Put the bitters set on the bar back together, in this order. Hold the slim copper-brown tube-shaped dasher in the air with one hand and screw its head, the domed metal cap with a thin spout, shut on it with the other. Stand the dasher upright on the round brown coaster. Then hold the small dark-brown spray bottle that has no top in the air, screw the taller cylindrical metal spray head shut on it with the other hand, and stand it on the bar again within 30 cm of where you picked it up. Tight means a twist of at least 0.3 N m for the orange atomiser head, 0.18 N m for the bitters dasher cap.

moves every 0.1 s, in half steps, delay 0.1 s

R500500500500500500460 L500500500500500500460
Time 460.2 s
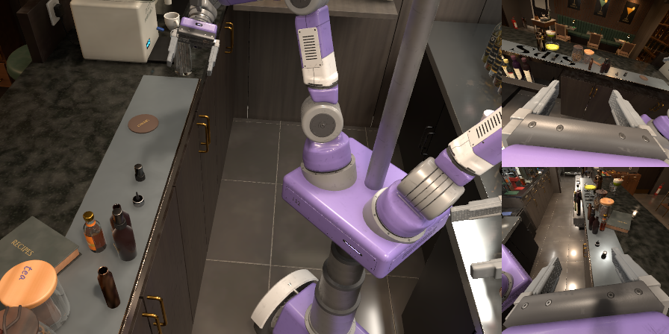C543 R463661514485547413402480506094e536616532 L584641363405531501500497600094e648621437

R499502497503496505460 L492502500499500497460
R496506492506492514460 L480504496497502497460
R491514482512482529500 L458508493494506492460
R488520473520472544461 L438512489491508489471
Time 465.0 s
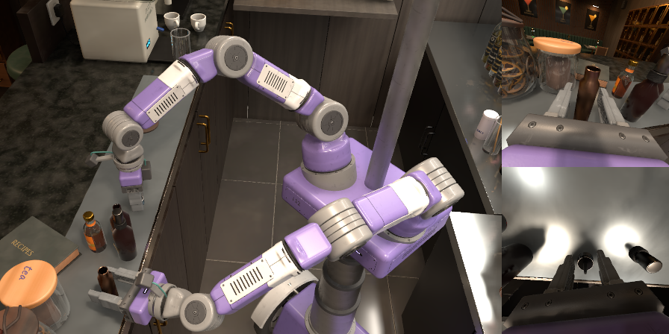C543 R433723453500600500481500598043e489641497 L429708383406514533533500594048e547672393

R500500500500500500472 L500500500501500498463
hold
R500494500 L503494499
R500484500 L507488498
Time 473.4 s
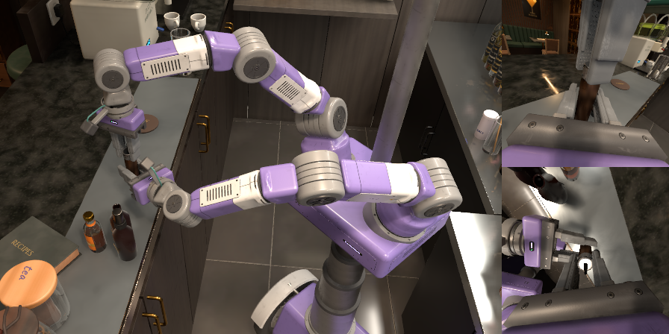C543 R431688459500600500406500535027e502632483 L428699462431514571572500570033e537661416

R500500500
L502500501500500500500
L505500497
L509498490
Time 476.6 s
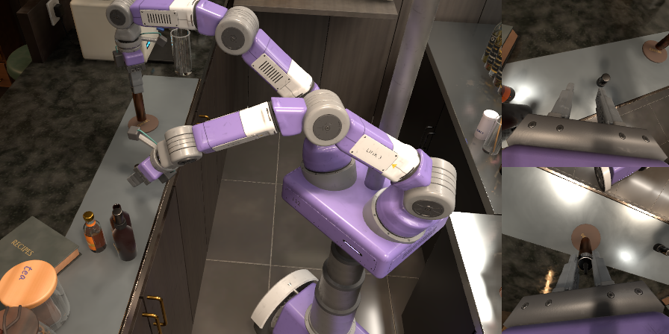C543 R421692535501600500544500410027e494636520 L434706459442574534551500586042e541646446

hold
hold
L502500501
hold
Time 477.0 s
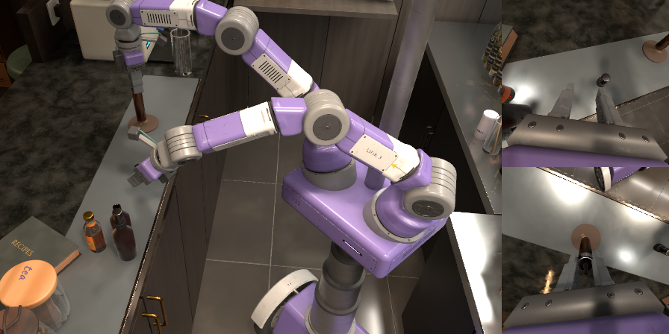C543 R421692535501600500544500410027e494636520 L434706459442574534551500586042e541646446

hold
hold
R502504501
R504510499
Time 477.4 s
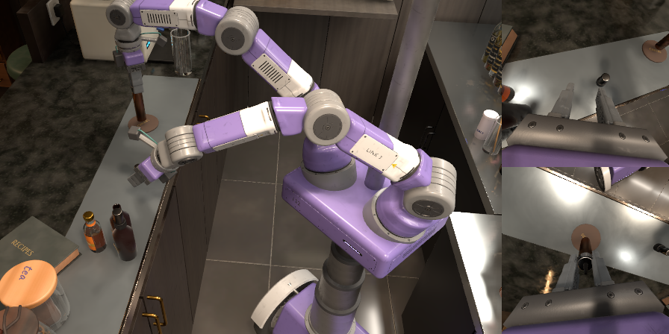C543 R421692535501600500544500410027e494636520 L435706459443574534551500586042e541646446

R504514499497500501500
R504516499
R504512499
R500508500502500501517
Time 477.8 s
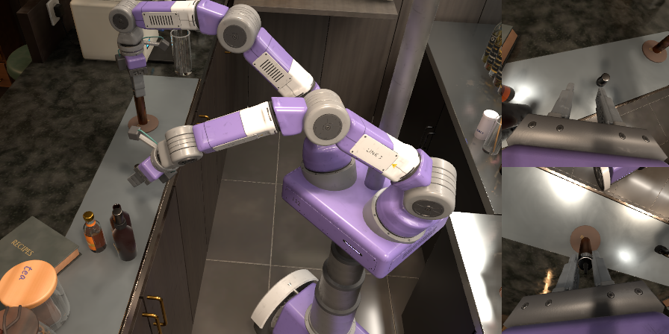C543 R421695535500600499544499410027e495635521 L435706459442574534551500586042e541646446

hold
R500502500500500500500
hold
hold
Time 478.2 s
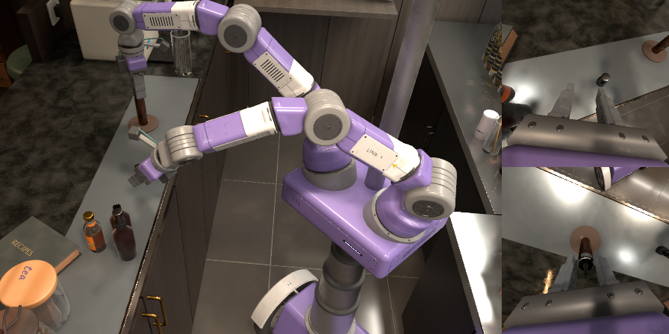C543 R422696535500600500544500410042e495635520 L435706459442574534551500586042e541646446

hold
R500498500 L503500499
R500488500 L509500497
R500476500 L521500494
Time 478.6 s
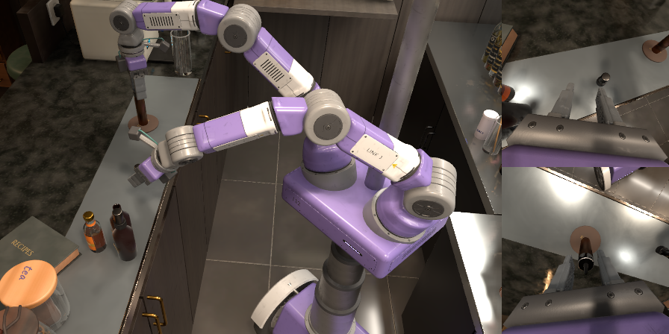C543 R422696535500600500544500410044e495635521 L435706459443574534551500586042e541646446

R506460494498504499500 L540500487
R514446483495508496511 L555500479
R528436465488516492500 L559498479
R543434444479526487500 L555500479
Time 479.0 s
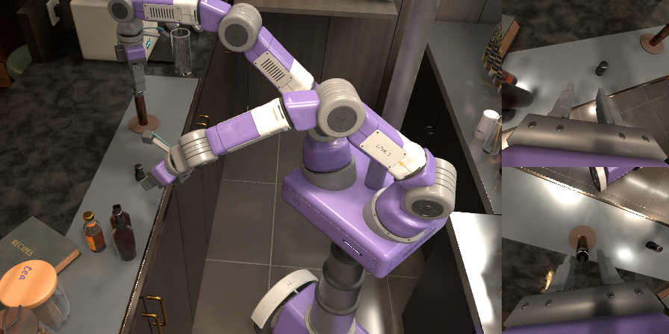C543 R424686533502600497540496408044e496634520 L444706456442574534551500586042e547638444

R559440420470538482500 L540502485
R570446403465544477500 L528500492
R571458394465546470500 L514500496
R561470393468544467500
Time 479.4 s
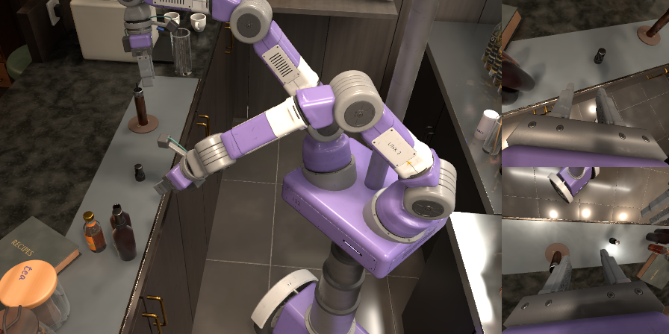C543 R437673515511596473510472405055e502629520 L452705453442574534551500586042e554632441

R544488388470542463500
R526502383470542461500
R513518378471540459500
R505528378472538456500
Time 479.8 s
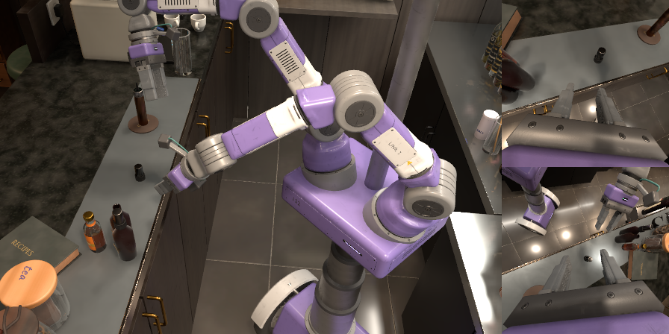C543 R445671490523582448471454416055e507625520 L452706453442574534551500586042e554632440

R493538382475536454500e462522467
R480544389475532452500 L500500500
R468554402476530450500
R456564415476528449500
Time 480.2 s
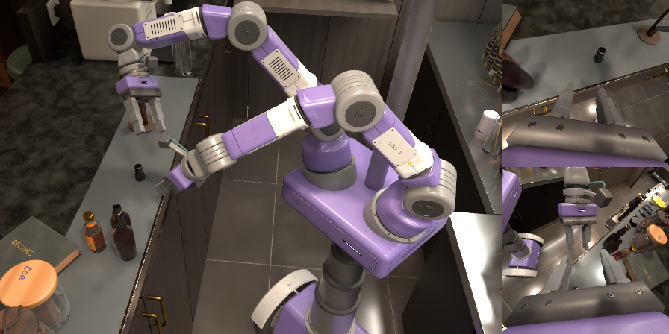C543 R443679466532560427436457436055e500630513 L452706453442574534551500586042e554632440

R445572422478524445500
R438578424478522443500
R441576427479518445500
R453566431481514452500
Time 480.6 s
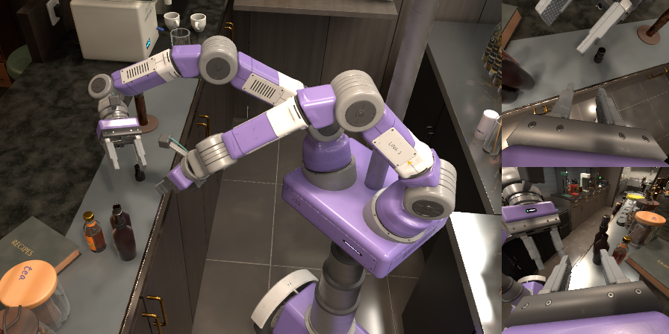C543 R431694448538533414413481454055e482649506 L452706453442574534551500586042e554631440

R469552440485510462500
R482538450489508474500
R492522464496504486500
R499510477499502496500
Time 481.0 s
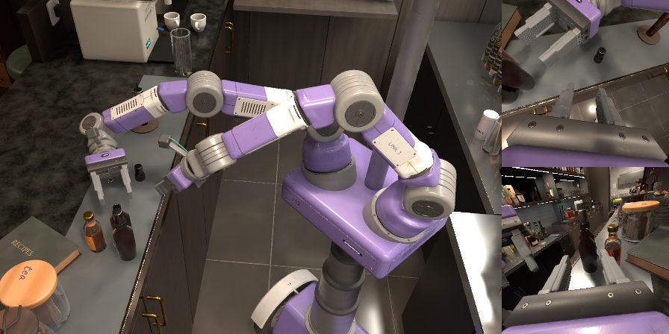C543 R426704436539515409408500461055e473671501 L452706453442574534551500586042e554631440

R502504488
hold
hold
hold
R500500500
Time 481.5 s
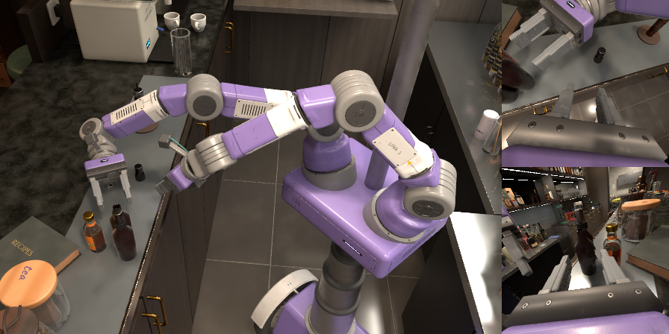C543 R426705434538514409408500461055e473672499 L452706453442574534551500586042e554631440

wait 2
R505502491
R509504480
R516506463
R520508450
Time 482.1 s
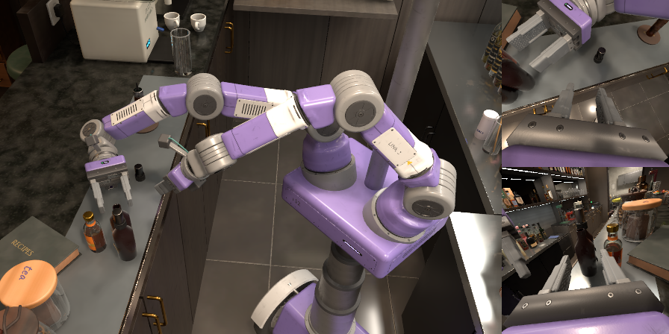C543 R427705432538514409408500461055e473671498 L452706453442574534551500586042e554631440

R523508448
R520506456
R511504472
R504502487500500500460
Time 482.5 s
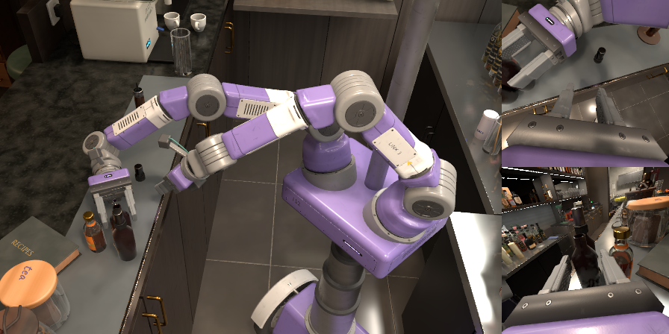C543 R431707422538514409408500461055e475669494 L452706453442574534551500586042e554631440

R502502494500500500460
R501502496500500500460
R501500498
hold
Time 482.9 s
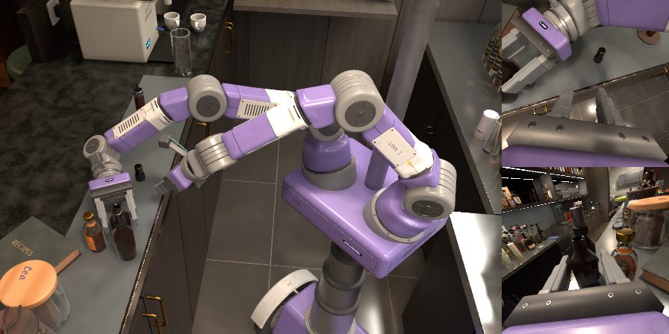C543 R432707420538514409408500461054e475669493 L452706453442574534551500586042e554631440

R500500500500500500460
R500498500500500500490
R499494502500500500490
R498488506500500500490
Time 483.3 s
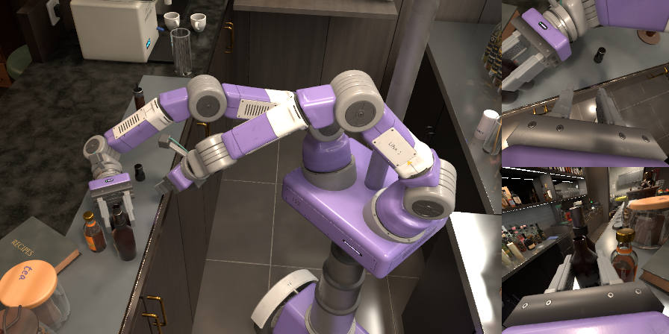C543 R432707419538514409408500461043e475669493 L452706453442574534551500586042e554631440

R499478516
R499468529500498500500
R505456545500496500500
R511448560498494499500
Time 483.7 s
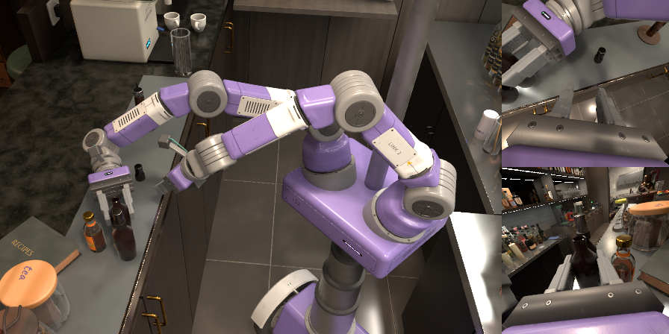C543 R432703423539514409408500461043e476666495 L452706453442574534551500586042e554631440

R518444571500494500500
R524444577500492500500
R527442582500490500500e521454532
R528442584500490500500
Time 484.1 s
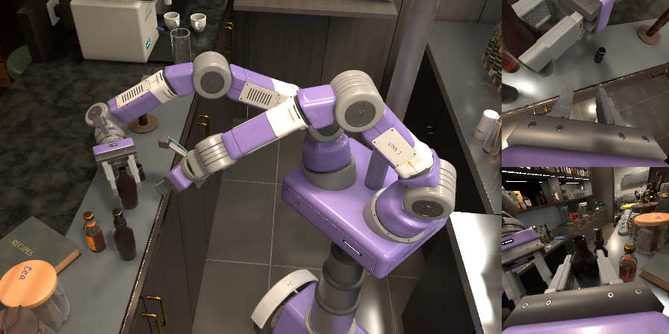C543 R435691437543514411410500457043e479656503 L452706453442574534551500586042e554631440

R534444586500488500500
R539452588500488500500e526464552 L498500499
R545462583500490500500e529464561 L489500501
R550470581498490499500e533466561 L478500504
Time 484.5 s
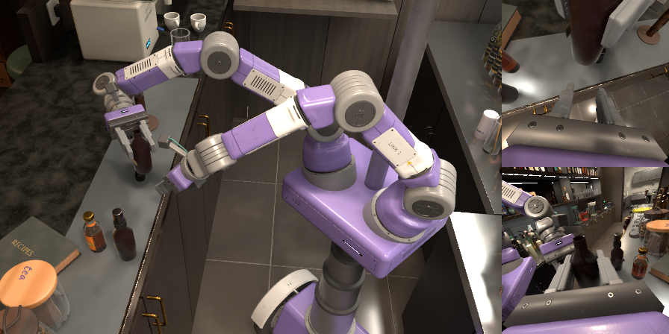C543 R442680456549514414413500450043e484647512 L452706453443574534551500586042e554632440

R557478579500490500500e536466553 L461498511
R563488579500490500500 L448494519
R567502567500490500500 L446490533
R567516555500490500500 L453488544
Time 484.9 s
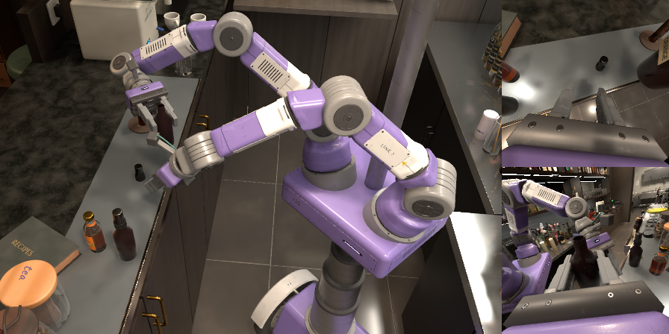C543 R454675473555514417417500445043e492639523 L444705455443574534551500586042e548637443

R570534539500490500500 L466490554
R569550526500490500500 L480494557
R562554515500490500500 L493502550
R551548510500492500500 L499508537
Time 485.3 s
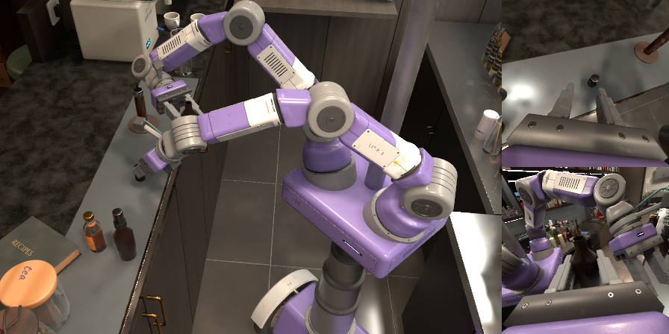C543 R469681482560514421420500439043e498634527 L436703466443575534551500586042e543644450

R536536505 L499512523
R523524501500496500500 L495512509
R510512501
hold
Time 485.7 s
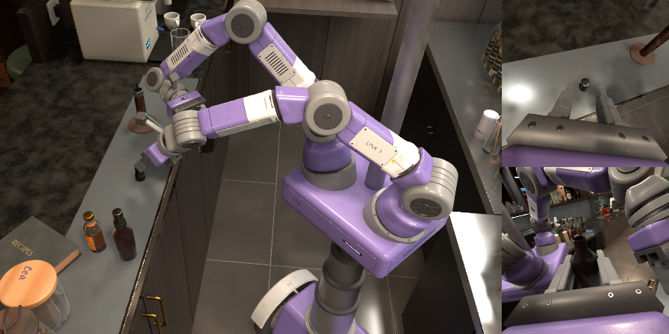C543 R478689484563514424423500436043e499634528 L436705472442574534551500586042e543645453

R500500500
hold
hold
R500498500
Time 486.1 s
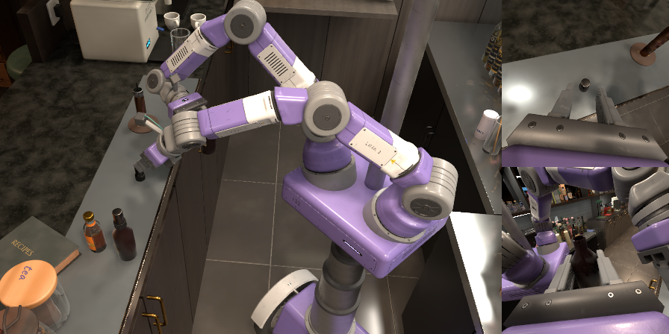C543 R478690484564514424423500436043e499634528 L436705472442574534551500586042e543646453

hold
hold
L495512503
L489526507
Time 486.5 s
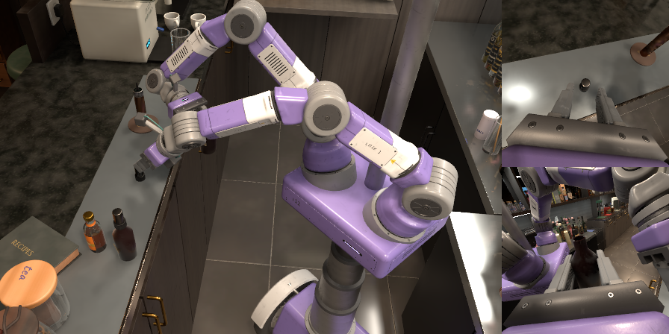C543 R478690484564514424423500436043e499634527 L436706472442574534551500586042e543646453

L480542510
L475550513
L477552514
L481542513
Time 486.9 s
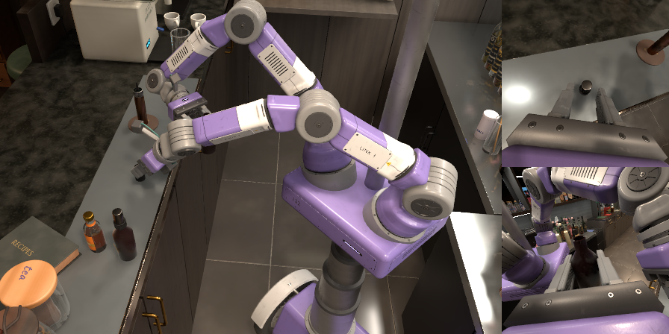C543 R478690484564514424423500436043e499634528 L432714474443575534551500586042e538652454

L487528508
L492514504500500500460
L497506501500500500460
L497504501500500500460
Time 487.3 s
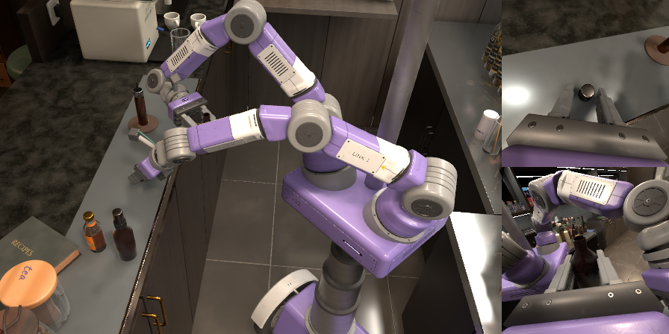C543 R478690484564514424423500436043e499634528 L429720476443574534551500586042e535659455

hold
L500500500500500500468
hold
L502498501
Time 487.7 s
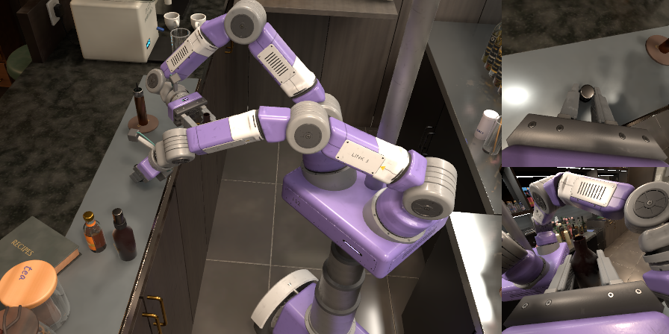C543 R478690484564514424423500436043e499634527 L428721476443574534551500586025e535659455

L504492499
L508484496
L518470489
L531458480500502500500e526448496
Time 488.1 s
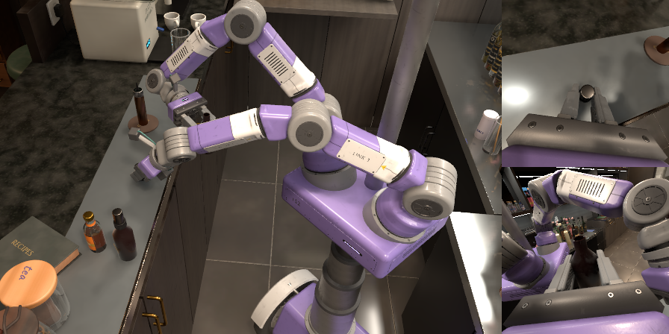C543 R478690484564514424423500436043e499634527 L429719476443574534551500586025e536657454

L543448471500504500500
L553446466500504500500
L563444461501506498500
R501500498 L571442455501508498500
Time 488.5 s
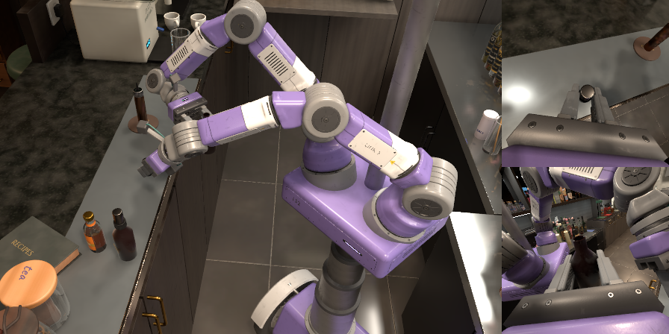C543 R478690484564514424423500436043e499634527 L436710471443574535553500585025e543644452

R500502492500498500500 L576440451500508500500
R500504479500494500500 L576440451498508499500
R500508460500488500500 L576442451499508497500
R498514441500482500500 L574442452501508498500
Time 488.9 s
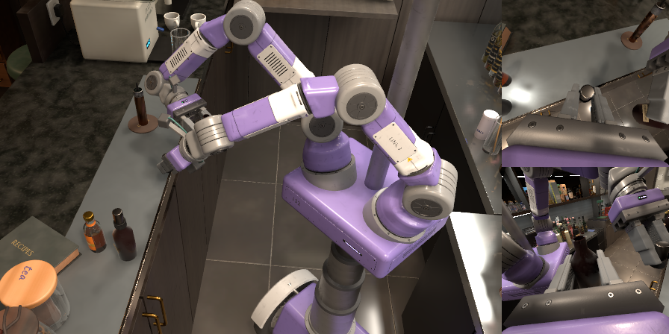C543 R478690482565514425425500434043e498634527 L454696460445574539558501582025e557629443

R498518426500476500500 L569446453501508498500
R499520416501472503500 L564450455501508498500
R498520413499470502500 L556460461500508500500
R497518415500472500500 L548470469498506499500
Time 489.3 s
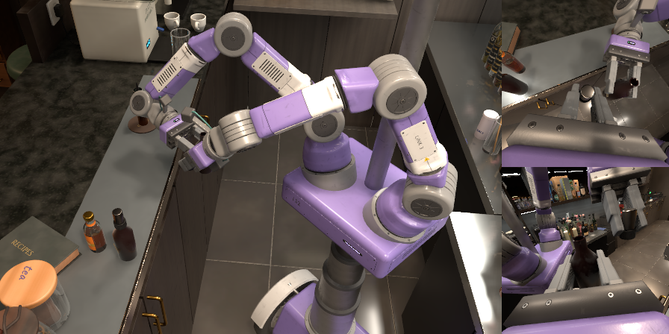C543 R478694467577514438437500422043e490640518 L469684450448574542562500578025e571620436

R497518424501476498500 L532484479
R498514434500480500500 L518494489501502498500
R499510456500486500500 L506498495
R500506473500492500500
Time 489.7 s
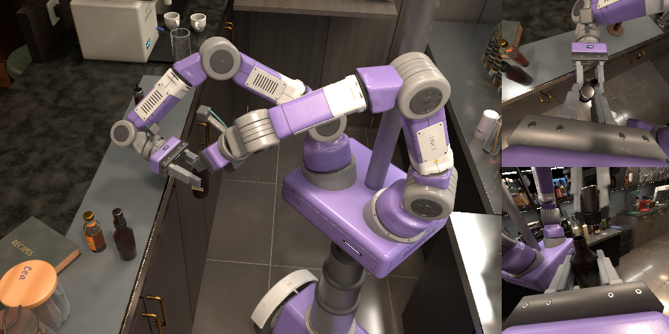C543 R477698450588514454454500411043e482649506 L477680445449574543565500576025e578617433

R499502489
hold
hold
hold
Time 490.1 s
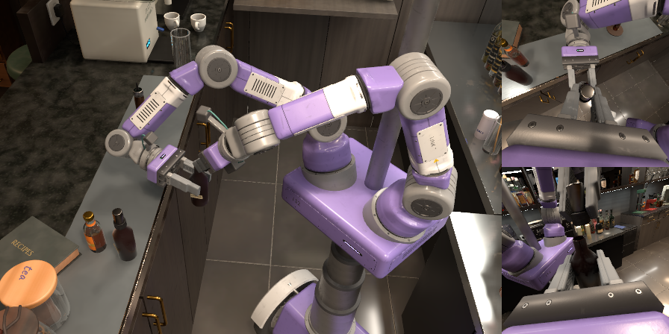C543 R477698446589514458457500410043e481652503 L477680445449574544565500576025e578617433

R500500500
hold
R500500500500498500500 L502500501
hold
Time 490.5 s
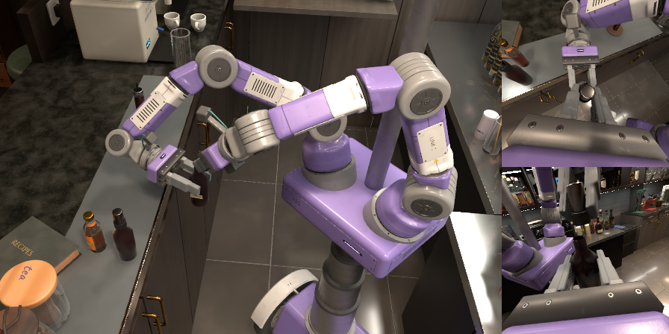C543 R477699446589514457457500410043e481652503 L477680445449574544565500576025e578617433

hold
hold
L494500505
L489502509
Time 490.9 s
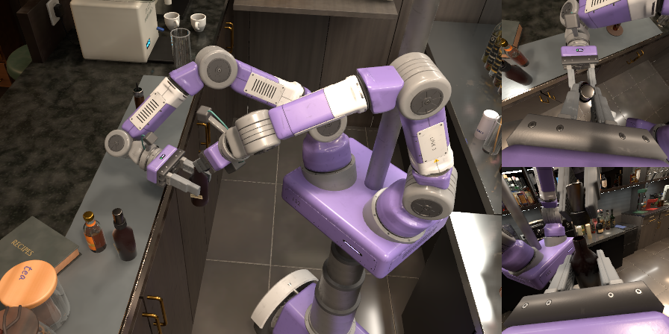C543 R477699446590514458458500409043e481652502 L477680445449574544565500576025e578617433

L485502514
L483504515
L485506514
L488508511499500502500
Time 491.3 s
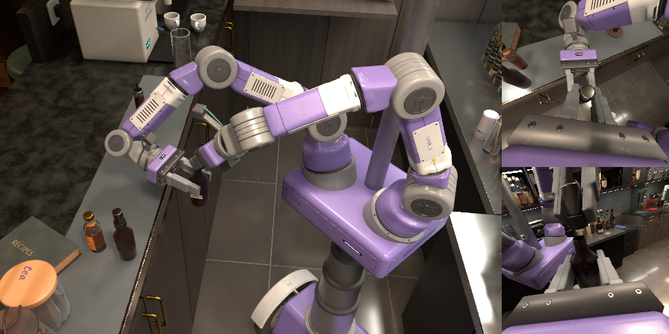C543 R477699446590514458458500409043e481652502 L474680448449574544565500576025e575618434

L494512505
L499516502
L500514500
L500508500
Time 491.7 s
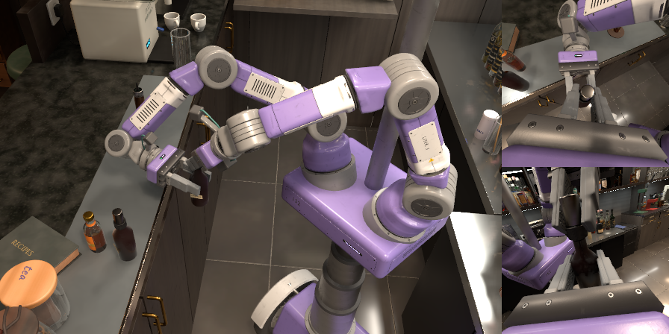C543 R477699446590514458458500409043e481652502 L472683449449574543565500576025e574619434

L500504500
hold
hold
L501506498
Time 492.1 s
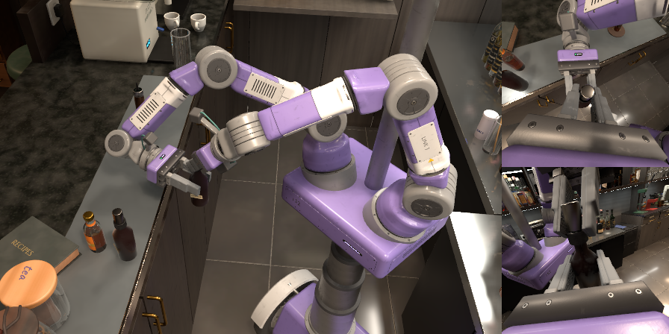C543 R477699446590514458458500409043e481652502 L472684449449574543565500576025e573619434

L500512500500502500500e494502505
L500508500500516500500
L502502501500528500514
L500500500500520500500
